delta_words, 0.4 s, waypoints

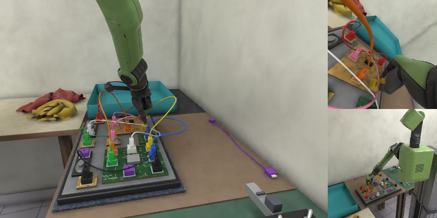R -75 282 733, 18 98 5, -6 -4 100, 5, tips 12 33 124, 16 63 126, 7 45 63, -10 43 56. Base. Camera 359, 0 32 95, 100 1 0

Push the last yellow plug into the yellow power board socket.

R left 1 down 2 tipaway 1 close 5t504509498i501491497m500500500r500500501 B500500500
